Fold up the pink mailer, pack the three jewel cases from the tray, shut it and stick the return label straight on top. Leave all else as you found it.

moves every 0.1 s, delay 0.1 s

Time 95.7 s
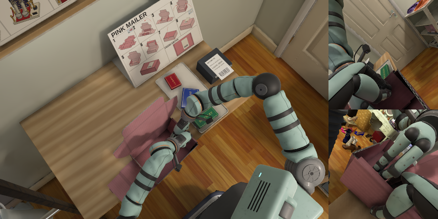C569 R515835351500600500426500433033t512516604i518562605m504562605e584741363 L522823341518597518433525430000t512467604i518461605m503460604e465804256

Rm500499500
Rt501502500
L497491496500500501500
L489476490
L480472483500499502500
L470481477500498503500
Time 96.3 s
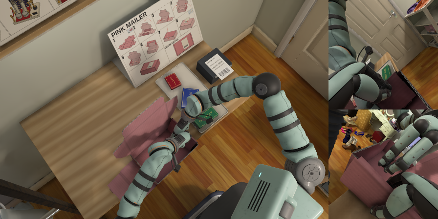C569 R515835351500600500426500433032t513517604i518562605m504562605e584741363 L520819339517597518433525430000t511467604i518460605m503459605e462801254

L464490475499497504500t501497499
L462494474499497504500
Rm499499500 L461497476499497505500i500499500
L459499480499497506500
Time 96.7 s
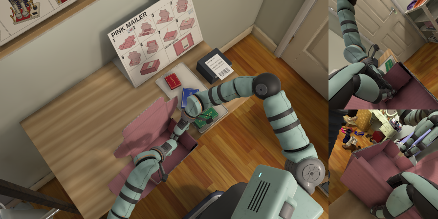C569 R515835351500600500426500433032t513517604i518562605m504562605e584741363 L504813329511598518435521427000t512467604i518460605m503459605e455794241

L458502485499497506500
L457504489500497507500
L456507491500497507500e499500484
L456508493499497508500e500501488
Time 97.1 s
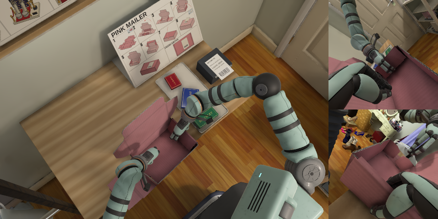C569 R515835351500600500426500433032t513517604i518561605m503562605e584741363 L485814322501598518437515424000t512467604i518460605m503459605e452790229

L467505495499497506500
L486502497
Rm501499499
L501498500500500501500
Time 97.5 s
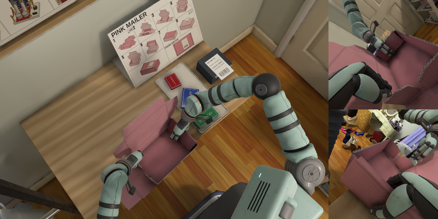C569 R515835351500600500426500433032t513517604i518561605m503562605e584741363 L471817319494598517438510422000t512467604i518460605m503459605e452790224

Rt500502500
Rm500499500 L502502500
L502508501500500501500
L503509499
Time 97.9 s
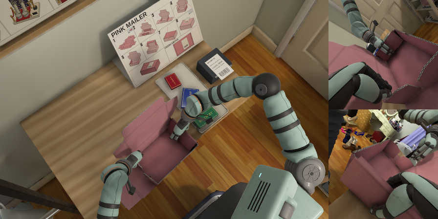C569 R515835351500600500426500433032t513517605i518561605m504562605e584741363 L471818320493598517438509422000t512467604i518460605m503459605e452791224

L505507497500500501500
L506504495
L506503494t501494498i500504498m500503499
Rm500499500 L505502496t502493498
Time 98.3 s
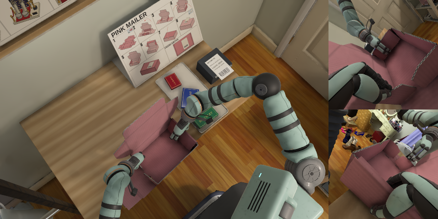C569 R515835351500600500426500433032t513517605i518561605m504562605e584741363 L472821319491598517438508422000t511467604i518460605m503459605e453792223

L503501498i499504498
L501501499500501500500
L501500499
L501500499500500500500
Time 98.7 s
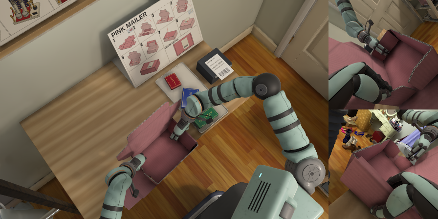C569 R515835351500600500426500433032t513517605i518561605m504562605e584741363 L473822318491598518438509422000t511467604i518463604m503460605e453793222

Lt503492499i499503499
Rt500501500i500496500
Rm499500500
Ri500501500m500499500 Lt503493498m501502499
Rt501514497i500495499m500496499
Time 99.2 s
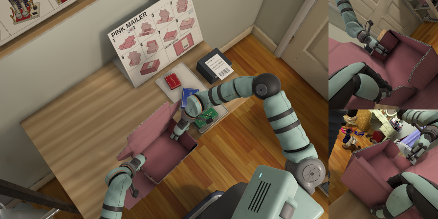C569 R515835351500600500426500433031t512517605i518560605m503561605e584741363 L473821318491598518438509422000t510466604i518461604m503460605e453793222

Rt502526492i499487496m501492497
Rt504534487i499480494m500489497
R501497500498500502500t503526489m500491497 Lt503495498i500501499m500501499
R503496501495500506500t503524490i500481493m500489497 Lt503494498
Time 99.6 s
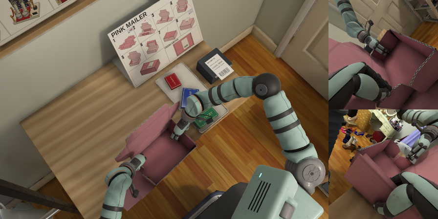C569 R515835351500600500426500433016t513528602i517556604m504557604e584741363 L473822318491598518438509422000t511466604i518461604m503460605e453793222

R504495503493500508500i500480492m501489496 Lt503492498i499503499m500502499
R505496503493500508500i499479492m501488496 Lt503490497i499504498
R505496503493500507500m500487495 Li499505498
R504497502494500506500 Lt503489496i499507497m501504498
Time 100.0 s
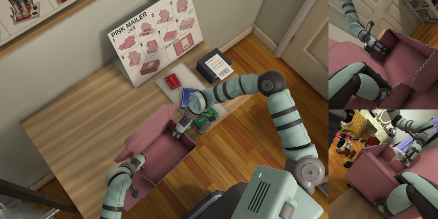C569 R516834352490599491427487433013t513530602i517555604m504556605e591746368 L473822318491598518438509422000t511464604i518460605m503459605e453793222

R504498502496500505500 Lt503488495i499508496
R503498502497500504500 Lt504487495i499509496m501505497
R503498502497500504500 Lt504486494i499510496
R503498502496501504500 Lt504485494m500506497
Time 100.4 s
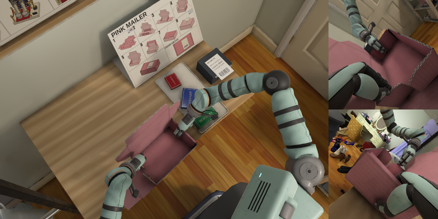C569 R517833353484597485428478434012t512530602i514555604m502555605e596751371 L473822318491598518438509422000t511463604i518460605m504458605e453793222

R503498501497501503500 Lt504485493i497514493m500507496
Lt504484492m500508496
R501498500 Lt504483492
R501498500499500501500 Lt504482492i497512494
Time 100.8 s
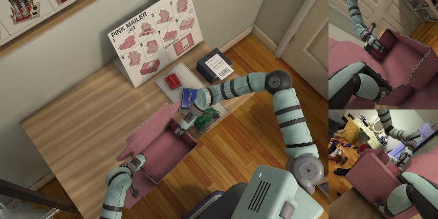C569 R518833353480596482429473435012t511531602i514555605m502555605e599753372 L473822318491598518438509422000t511462603i518463604m504458605e453793222

Rt504521491i503479491 Lt505481491i497512493m501509495
Lt505480490i497513493
Rt503519492
R500499499501500499500t501510497i501490497m501494498 L498494501499497497500t505486493i499506496m501505497
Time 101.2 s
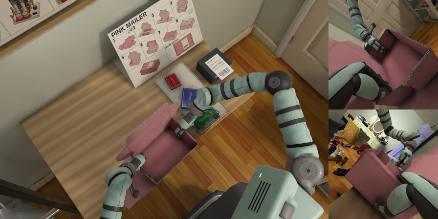C569 R518833353480596481429473435012t512531602i515555605m502555605e599753372 L473822318492598518438509422000t510462603i517465603m502458605e453793222

R498500498504500496500t499500500i499500500m499500500 L495485503497492491500t503509502i502485504m501487502
R497501497505500495500t499499500i499501500m500501500 L496483502495488486500t502532503i502462504m499468501
R497502497506500494500t500499500i499501500m500501500 L500487498495485482500t502537503i502457502m500463500
R497501497506500494500t500500499i499501499m500502499 L503490496494484479500t502533500i499468499m501474498
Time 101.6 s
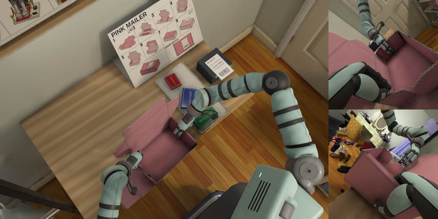C569 R517834353486598486428480434017t511527603i515557605m502557606e595750371 L472817319502599513448512416009t510470605i518451607m502445607e452790223

R497498496506500494500t500499499i499502499m500503499 L504491496494483479500i499485498m502488498
R497498495507499493500t501494500i500505500m500505499 L504492496494483479500m501496499
R497498495506499493500t501492501i501506500m501504500 L504493495494483479500
R497498497504500495500t502491502i502506501m501501501 L504494496495483479500
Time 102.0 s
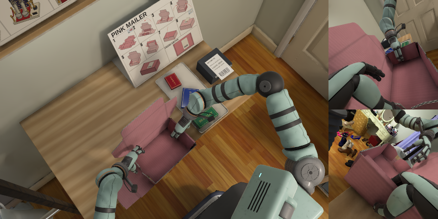C569 R515835352496600495427494432024t511523603i514560605m502561605e587744366 L474814317532594508476516404070t512502605i518419606m503419606e452788219

Ri504503500 L504496497498483480500
R502498499501500500500t501498501i503499501m501500500 L503498498500482480500
Rt500504500i501498500m500499499 L503500499502481480500
R502499500t500510499i500496500m500497499 L503502499503481481500
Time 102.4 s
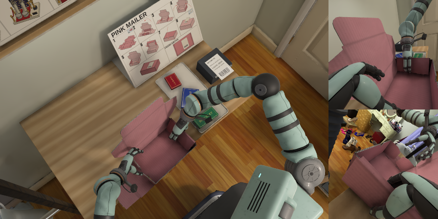C569 R515834351500600499427499432036t513515605i518565605m503563606e584741363 L475812316557580516508514401072t512503605i518419606m503419605e453789213

Rt500513498i500494499m500496499 L503502499504481481500
Rt500509498i500495499 L502502499504480481500
Rt500506499m500496500 L502503499504480481500
Rt500502500i500498500m500497500 L503504500504480481500
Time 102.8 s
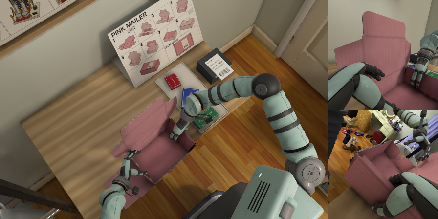C569 R515834351500600499427499432026t513523604i518561605m503562605e584741363 L476813316570560540542512410072t512503605i518419606m503419605e455792204

Rt500501500i500499500m500498500 L505503500504481481500e507512490
Rt501500500i499500500 L507502500504481481500e518542490
L506502500504480481500e531565493
Rt500499500i500501500 L503502500504480481500e542572498
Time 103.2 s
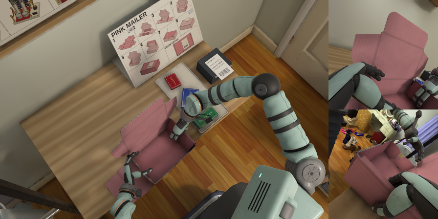C569 R515834351500600499427499432027t513521604i518561605m503561605e584741363 L478814317569536563568500426072t512503605i518419606m503419605e460799199

L503502500504479481500
L503502500503484486500
Rm500499500
L501499500500498499500
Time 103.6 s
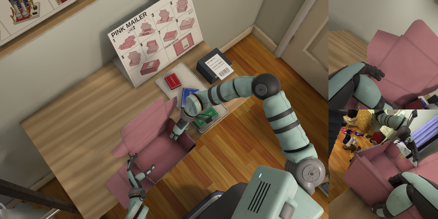C569 R515834351500600499427499432029t513520604i518562605m503561605e584741363 L478814317555515582583483447072t512503605i518419606m503419605e478826199

hold
hold
Ri500501500 L501502500501501501500
L500507501502501502500
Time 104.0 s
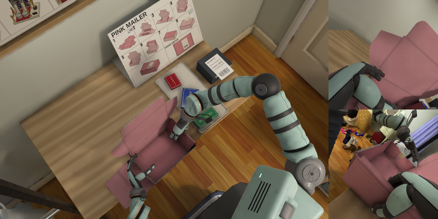C569 R515834351500600499427499432029t513519604i518562605m503561606e584741363 L478815317554515583584482449072t512503605i518419606m503419605e479828199

L499510501502501503500
L499510500502501503500
L501509497502501503500
L506510494502501502500
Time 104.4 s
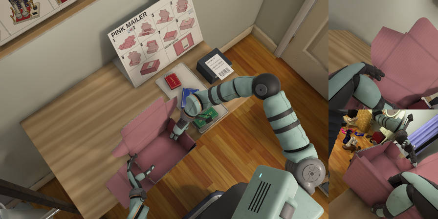C569 R515834351500600499427499432030t513519604i518563605m503561606e584741363 L478819318555514583584487447072t512503605i518419606m504419605e480828198

L507509494504500503500m498499500
L504507497506500505500m496499500
R500499500 L502507499507500506500m495499500
L501506500507500507500m494499500
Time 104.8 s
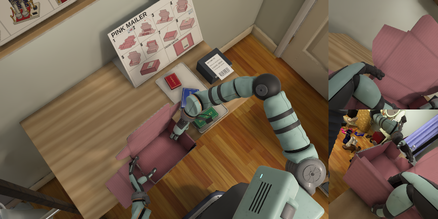C569 R515834351500600499427499432030t513519604i518563605m503561606e583742363 L480821316554512583584498446072t512503605i518419606m507419605e484829195

L501505502506500506500
L499504504505500504500m494499500
L498503504503500502500
Lm494500500
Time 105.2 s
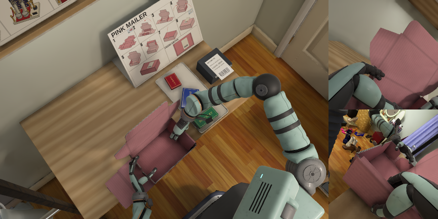C569 R515834351500600499427499432030t513519604i518563605m503561606e583742363 L480822317553508584583512446072t516503605i518419606m505418605e485830195

L500503501t497497500i500501500m497501500
Lt497492501i499504501m498503500
Li499504501
Li500503500
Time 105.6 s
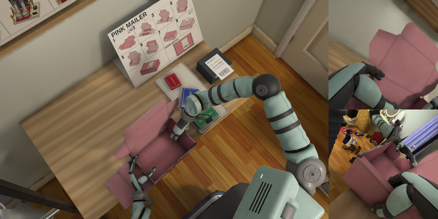C569 R515834351500600499427499432030t513519604i518563605m503561606e583742363 L479822317553508584583514446069t516500605i518420606m505418605e485831196

Lt498499500i500501500
Lt498502499i500499499m497501500
Rt500504499i500498500m500498499 Li500498499
Rt501515496i500491498m500495498 L501503500t498503499i500498499m497500500
R501499500499500501500t502526492i500484496m501491497 L502503499t497503500i500498500
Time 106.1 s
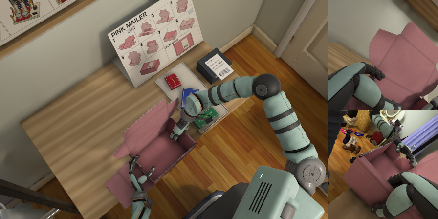C569 R515834351500600499427499432029t513519604i518563605m503561605e583742363 L479823317553508584583514446064t515497605i517422606m506419605e485831196

R501498500497501504500t503532487i499481494m501489496 Li500498500
R501496500494502507500t503527488i499486496 Lt497503499
R502496501493502508500t503520490i500488496m500493498
R502497502493501508500t503519491i500487495
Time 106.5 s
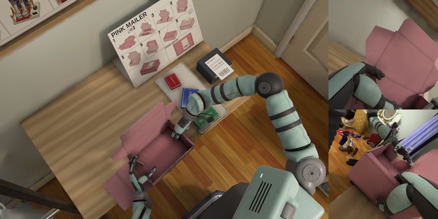C569 R515834352494600495426492433004t513534601i517551603m504552602e588744366 L480823317553508584583513446069t516500605i518420605m506417605e485831196

R502497502495501506500i500485494m500492498 Lt497501500
R502497502496501505500t503519491i499484494m500491497 L501503499
R503498502496500504500t503519491i499483493m500490496 Lt497502500
R504498503497500504500t503520491m500490496
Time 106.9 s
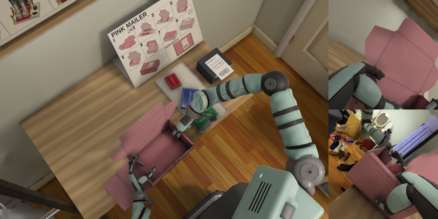C569 R515833352485598487426480436003t513535601i519551604m504552604e594750370 L479823317553508584583513446069t516500605i518420605m506417605e485831195

R504498503497500504500 Li500499500m497501500
R503498503497500504500
Rt503522489
hold
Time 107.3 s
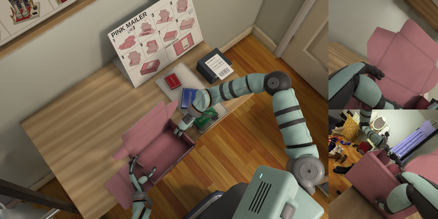C569 R516834353480597483427474436004t514534602i520549604m504550604e598753372 L479823317553508584583513446070t516501605i518419605m507418605e485831195

R502497500498500501500
Li500501500
hold
Rm500491495
